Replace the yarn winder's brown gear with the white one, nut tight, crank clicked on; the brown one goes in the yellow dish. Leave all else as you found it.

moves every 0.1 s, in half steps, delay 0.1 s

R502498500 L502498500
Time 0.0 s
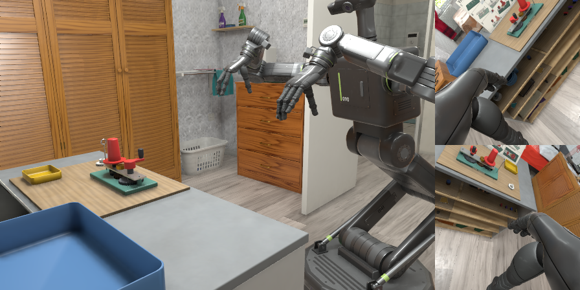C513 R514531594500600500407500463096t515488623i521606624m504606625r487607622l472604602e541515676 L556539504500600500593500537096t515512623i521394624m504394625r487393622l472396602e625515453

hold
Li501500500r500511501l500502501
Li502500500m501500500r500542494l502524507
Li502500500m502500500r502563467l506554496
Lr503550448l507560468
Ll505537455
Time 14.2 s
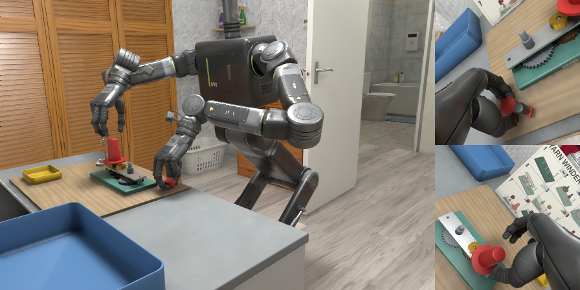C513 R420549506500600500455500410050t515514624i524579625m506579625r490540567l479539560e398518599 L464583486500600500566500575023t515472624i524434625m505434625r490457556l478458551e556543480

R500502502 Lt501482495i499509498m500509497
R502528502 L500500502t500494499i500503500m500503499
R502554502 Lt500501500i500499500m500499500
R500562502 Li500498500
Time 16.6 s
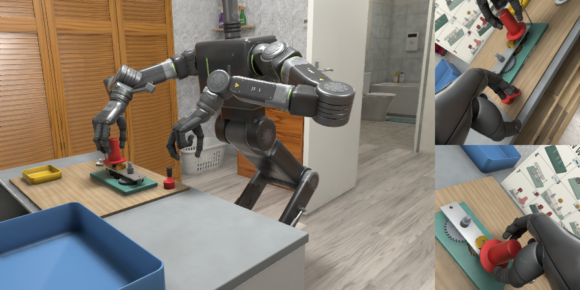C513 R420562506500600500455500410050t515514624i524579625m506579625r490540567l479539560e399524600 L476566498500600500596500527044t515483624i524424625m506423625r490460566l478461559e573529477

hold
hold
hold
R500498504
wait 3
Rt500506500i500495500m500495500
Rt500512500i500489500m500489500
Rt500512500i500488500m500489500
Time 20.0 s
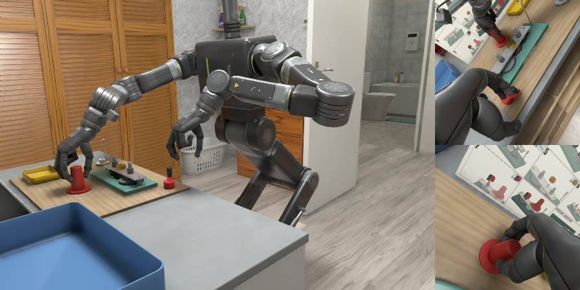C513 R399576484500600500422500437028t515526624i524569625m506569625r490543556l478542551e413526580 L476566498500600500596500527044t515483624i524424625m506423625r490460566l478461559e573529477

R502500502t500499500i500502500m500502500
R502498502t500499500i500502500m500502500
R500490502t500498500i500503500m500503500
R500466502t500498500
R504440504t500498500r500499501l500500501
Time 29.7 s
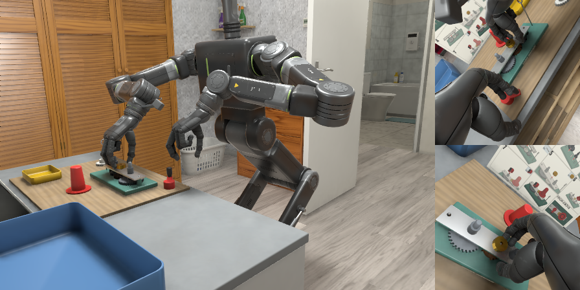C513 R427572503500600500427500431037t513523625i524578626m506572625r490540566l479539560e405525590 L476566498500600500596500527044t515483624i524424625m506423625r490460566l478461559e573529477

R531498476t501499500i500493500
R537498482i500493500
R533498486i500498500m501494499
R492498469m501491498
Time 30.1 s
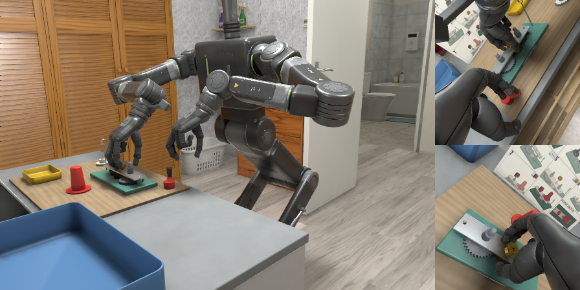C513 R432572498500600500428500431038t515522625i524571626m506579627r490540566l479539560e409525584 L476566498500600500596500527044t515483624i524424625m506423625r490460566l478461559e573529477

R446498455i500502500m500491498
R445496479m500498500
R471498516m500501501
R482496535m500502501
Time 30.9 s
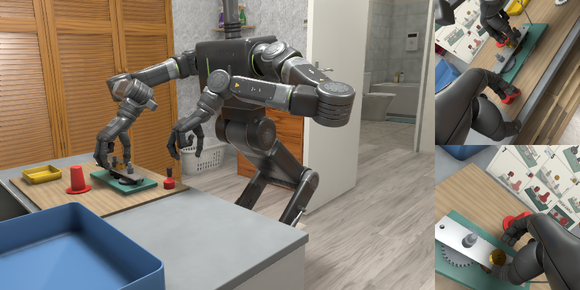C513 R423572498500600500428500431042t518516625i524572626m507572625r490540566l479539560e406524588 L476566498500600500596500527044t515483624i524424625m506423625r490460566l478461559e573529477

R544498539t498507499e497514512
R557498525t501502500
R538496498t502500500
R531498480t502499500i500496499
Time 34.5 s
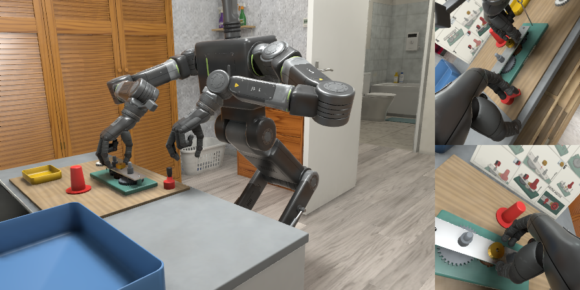C513 R424572501500600500415500447034t514523624i524572625m507572625r490540566l479539560e407525586 L476566498500600500596500527044t515483624i524424625m506423625r490460566l478461559e573529477

hold
hold
hold
hold
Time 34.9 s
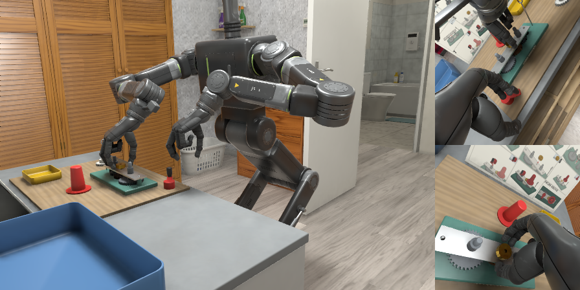C513 R427572499500600500411500454036t515522624i524572625m507572625r490540566l479539560e411524581 L476566498500600500596500527044t515483624i524424625m506423625r490460566l478461559e572529477

Rt500505500i500494500m500494500
Rt500511500i500489500m500489500
Rt500505499i500498499m500498499l500500499
Rt500499500i500499500m500500499l499500500
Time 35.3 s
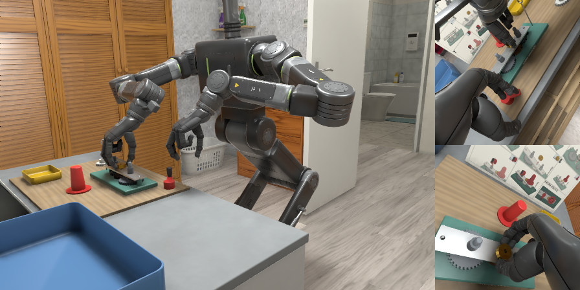C513 R427572499500600500411500453026t515526624i524567626m507567626r490540566l479539560e411524581 L476566498500600500596500527044t515483624i524424625m506423625r490460566l478461559e573529477

Rt500504499i499496499m500496499
Rt501512497i499491498m499491498r500500497l500501498
Rt502519495i498488497m499489497
Rt502518494m499490496r500500497l501501497
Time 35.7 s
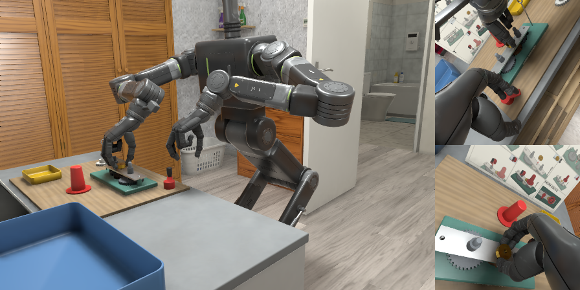C513 R426572499500600500412500453021t515529624i524565625m506565625r490540565l478539558e411524581 L476566498500600500596500527044t515483624i524424625m506423625r490460566l478461559e573529477

R502496502500498500500r500500497l501501498
R500494502500492500500l501500498
R500494504500482500500t501517495i499489497r500500497l500500498
R500496504500470500500r500500497l500500498
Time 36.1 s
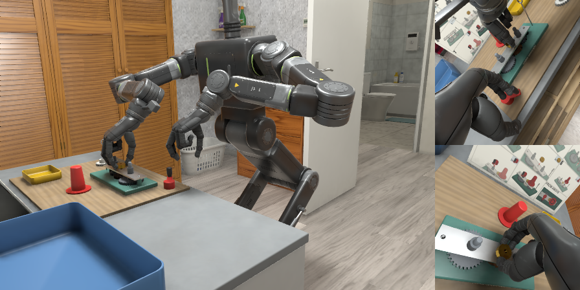C513 R426572499500600500413500450020t516530623i523565625m505564625r490540561l479540555e411524582 L476566498500600500596500527044t515483624i524424625m506423625r490460566l478461559e573529477

R500496504498462500500
R500496502498460500500t500517495r500501497l500501498
R500496502500460500500
R500496502500460500500
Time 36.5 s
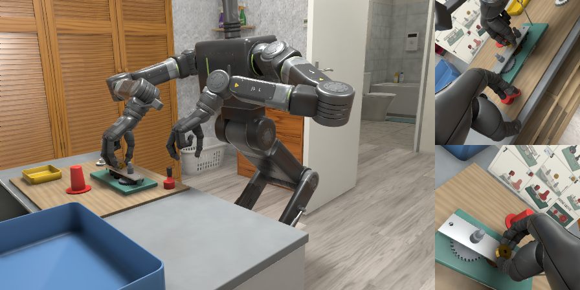C513 R426572499500600500426500432020t515530624i524565625m505564625r491540558l479541553e406523587 L476566498500600500596500527044t515483624i524424625m506423625r490460566l478461559e573529477

R500494504500464500500r499501499l500501498
R500494504500468500500
R500494504500472500500
R500492502498476500500r500501499
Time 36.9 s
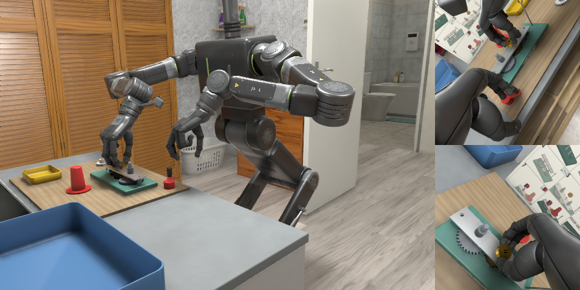C513 R426571499500600501448500414020t515529624i524564625m505564625r490542557l478542551e403521591 L476566498500600500596500527044t515483624i524424625m506423625r490460566l478461559e573529477

R500492502498484498500
hold
R500496504500498500500
hold
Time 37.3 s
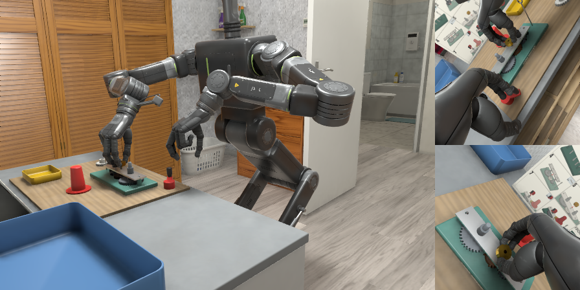C513 R426571499500600500457500410020t515529624i524564625m505564625r490543556l478542551e402520593 L476566498500600500596500527044t515483624i524424625m506423625r490460566l478461559e573529477

hold
R502472508500494500500 Lt500503500i500497500m500497500
R507450520500488500500
R521454551500496500500 Lm500498500
R535480584500508500500e480504541
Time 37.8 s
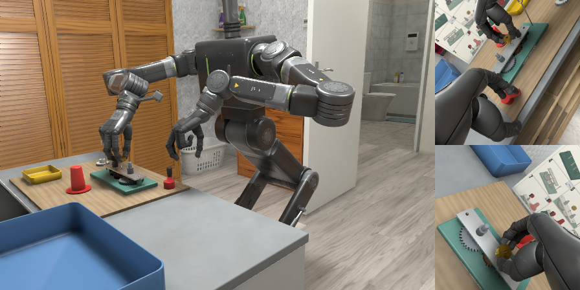C513 R427566501500600500461500408020t515530624i524564625m505564625r490543556l478542551e400518595 L476566498500600500596500527048t515485624i524422625m507421626r490460566l478461559e573529477

R532498604500514500500
R516506609500518498500
R482516603500518498500
R451524593500518500500 L496496502
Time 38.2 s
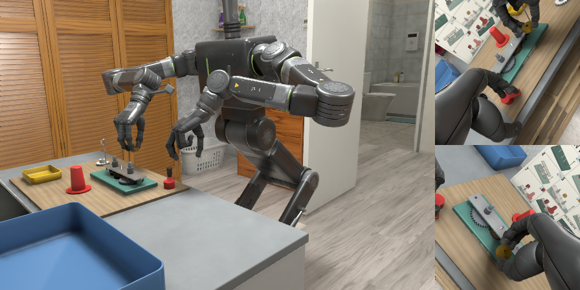C513 R433564519500600499454499411020t515530624i524564625m505564625r490543556l478542551e396519605 L476566498500600500596500527050t515486624i524421625m507420626r490460566l478461559e573529477

R429528584502518500500 L476490503500492500500
R426532578502516500500 L452480501500484500500
R439550559502510500500 L428472500500478500500
R462568538502506500500 L412466499498472500500
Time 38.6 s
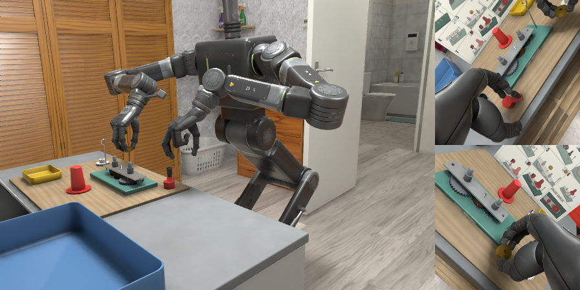C513 R421570536500600500443500418020t515530624i524564625m505564625r490543556l478542551e392520624 L471564498500600500595500532050t515486624i524421625m507420626r490460566l478461559e566531476

R483566517 L402470497498470500500
R494550506500502500500 L398476496500470500500
R500526502 L398488496500470500500
L400494498498470500500
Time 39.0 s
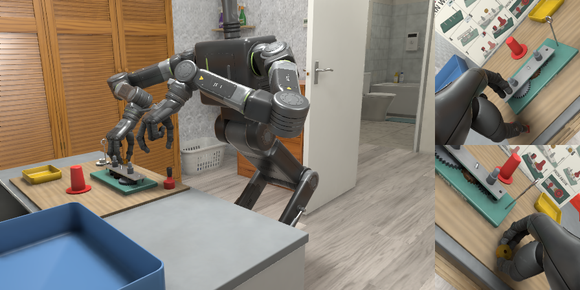C513 R416582541500600501441501419020t515530624i524564625m505564625r490543556l478542551e393525631 L452559497500600501587499550050t515486624i524421625m507420626r490460566l478461559e541535476

L402502497498472500500e394496526
L410508497498474502500e410494529
L442522497498482502500
L474532499
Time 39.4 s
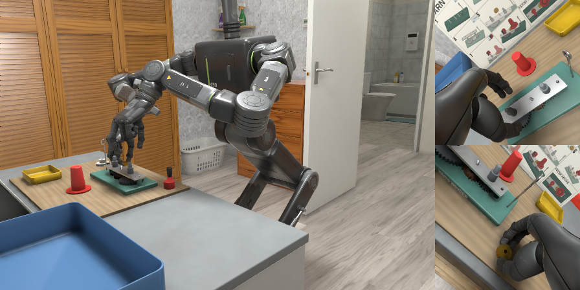C513 R415583541500600500441500419020t515530624i524564625m505564625r490543556l478542551e393526631 L432560497501600500575499566050t515486624i524421625m507420626r490460566l478461559e520535482

L496528500
L500510500500500502500
hold
hold
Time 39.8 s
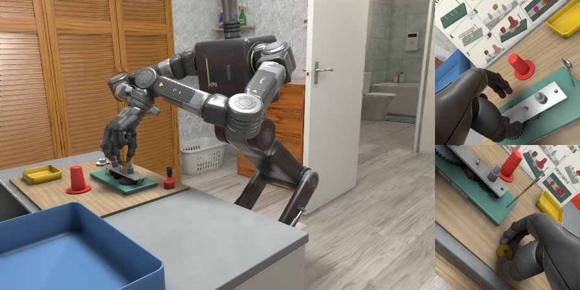C513 R416583541500600500441500419020t515530624i524564625m505564625r490543556l478542551e393526631 L428564497500600500573500569050t515486624i524421625m507420626r490460566l478461559e517537484

hold
hold
L504498500
hold
L504498500
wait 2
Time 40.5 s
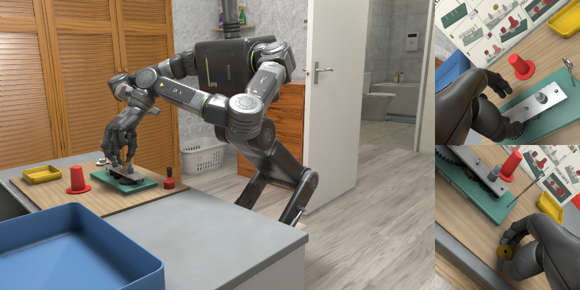C513 R416583541500600500441500419020t515530624i524564625m505564625r490543556l478542551e393526631 L429564497500600500573500569050t515486624i524421625m507420626r490460566l478461559e517537484

hold
R502500500t500509498i499495499m501496499 L502524500
Rt500501500i500499500m500499500 L504550500
Rt500499500i500501500m500501500 L504560500
Rt500499500i500502500m499502500 L502548500
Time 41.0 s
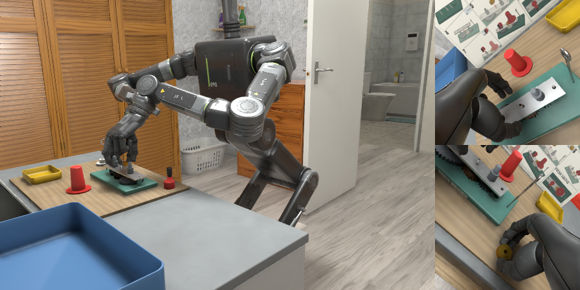C513 R415583541500600500441500419021t515529624i524565626m506565625r490543556l478542551e393526631 L429569497500600500573500569050t515486624i524421625m507420626r490460566l478461559e519539485

R502498500t500498500i500502500m500502500 L502526500
R502492500t500498500i500503500m500503500 L502508500
R502478500t500494500i500507500m500505500r500500503l500498503
R502460500m501505500r500499504
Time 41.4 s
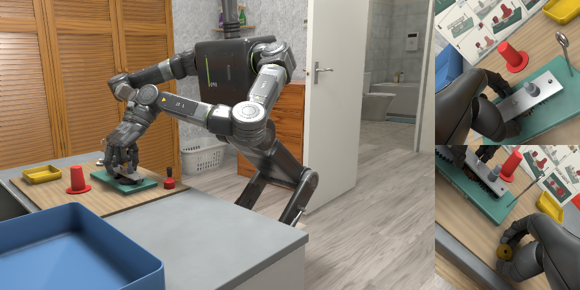C513 R416583541500600500441501419027t514526624i524568626m505568625r490543556l478542551e393526631 L429576496500600500573500569050t515486624i524421625m507420626r490460566l478461559e520542486

R502444500r500498507l501498506
R502438500t501499500i500501500l500500504
R500444500r500500504l500500502
R500458500r500500502l500500502
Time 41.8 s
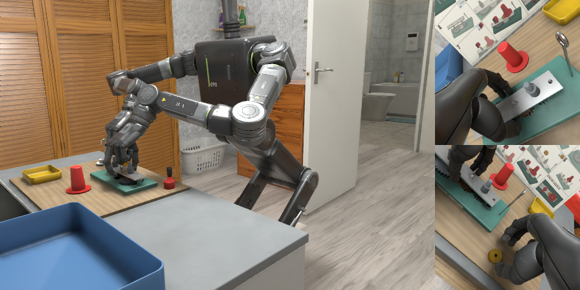C513 R416572541500600500441500419036t515521624i524573625m506572625r490540563l478540557e392521631 L429576496500600500573500569050t515486624i524421625m507420626r490460566l478461559e520542486

R502476502r500500502
hold
Rr500500501l501500501
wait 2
Rl500499501
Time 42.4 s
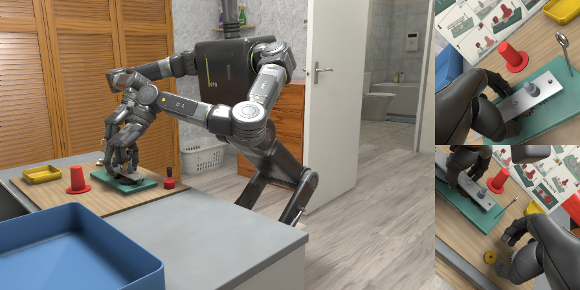C513 R416568541500600500441500419036t515521624i524573625m506572625r490541566l479539559e392519631 L429576496500600500573500569050t515486624i524421625m507420626r490460566l478461559e520542486

hold
R504498498
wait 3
Rt500502500i499498500m500498500 Lt500496500i500503500m500503500
Rt500506499i499496499m500497499l500500499 Lt500491500i500508500m500509500
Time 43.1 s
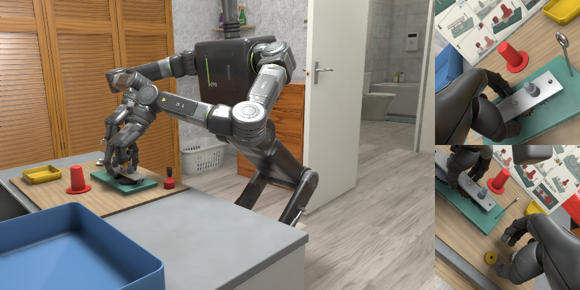C513 R416569541500600500441500419036t515522624i524573625m506572625r490541566l479539560e392519631 L429576496500600500573500569050t515486624i524421625m507421626r490460566l478461559e520542486

Rt500501500i500498500m500499500l500501500 Lt500498500i500502500m500503500
Rt500507499i500496499m500497499l500501499 Lt501491499i500504500m500504499r500500499l500500499
Rt500498501i500501501m500500501l500500501 Lt500499500m500503500r500499500l501500500
Ri500501500 Lt500497500i500505500m500505500
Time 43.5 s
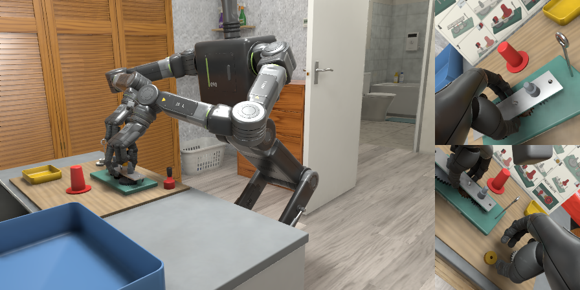C513 R416569541500600500441500419027t515527624i524569625m506569625r490541566l478539559e392519631 L429576496500600500573500569036t515478624i524427625m507427625r490460565l478461559e520542486

Lt500496499i500503499m500502499
Lt501484496i499507498m499506497r500500498l500499498
Rl501500500 Lt502473492i499512497m499511496r500500497l500500497
Lt503472491i499513497m499512496
Lt503472492i499515497m500514496r500500497l501500498
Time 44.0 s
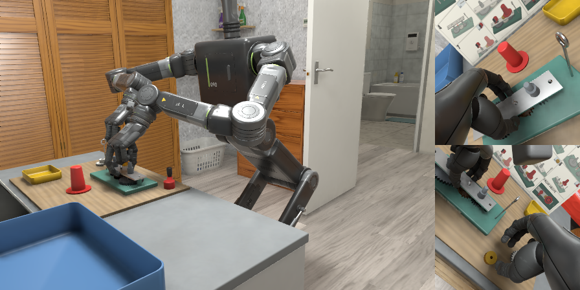C513 R416569541500600500441500419032t515523625i524570625m506570626r490541566l478539560e392519631 L429576496500600500573500569033t515477624i523429625m506428625r490459565l479461558e520542486

L502496500r500500497l501499498
L502494500t503473491l501499498
L502492500t503472491i498515496r500500497l500500498
L502488500
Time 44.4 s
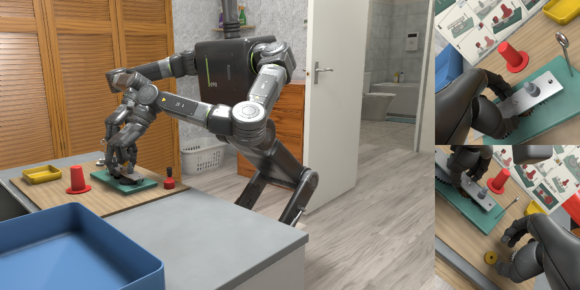C513 R416569541500600500441500419032t515523625i524570625m506570626r490541566l479539560e392519631 L429576496500600500573500569032t515476624i524429625m507429625r491459561l479460555e520542486

L502486500r499499497l500500498
L502486500
L502484502
L502480502r500499498l500499499
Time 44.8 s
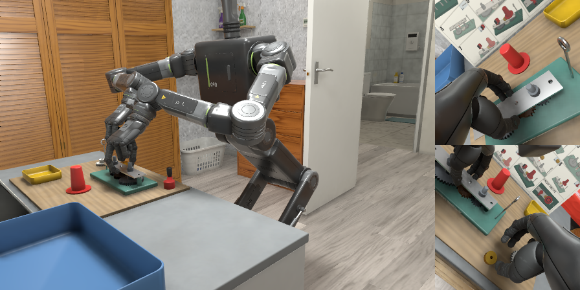C513 R416569541500600500441500419032t515523625i524570625m506570626r490541566l479539560e392519631 L429574496500600500573500569032t515476624i524429625m507429625r490459558l479460553e520542485

L502476500
L502472500e494482492
L504456500r500499499l500499499
R502498500 L512440497500504500500
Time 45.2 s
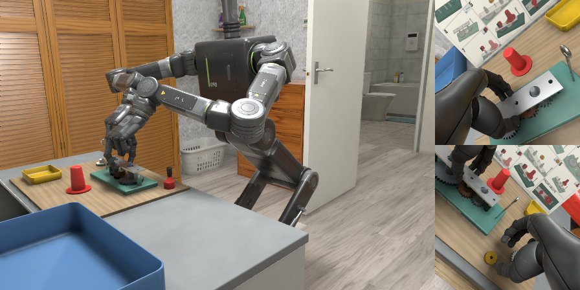C513 R416569541500600500441500419032t515523625i524570625m506570626r490541566l479539560e392519631 L429570496500600500573500569032t515476624i524429625m507429625r490458556l478459552e519540485

L537452484500516500500
L568474474500530500500
L584492467500538500500
R506496496 L586496465500540500500
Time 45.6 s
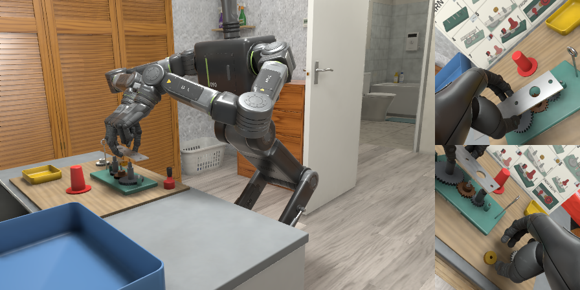C513 R416569541500600500441500419032t515523625i524570625m506570626r490541566l479539560e392519630 L433562494500600500577500563032t515476624i524429625m507429625r490457556l478458551e526536480

R521492483500494500500 L584498467502540500500
R538486468500488500500 L582500469502538500500
R559478449500482500500 L566500474500530500500
R570474438500478502500 L549500481500522500500e564478496
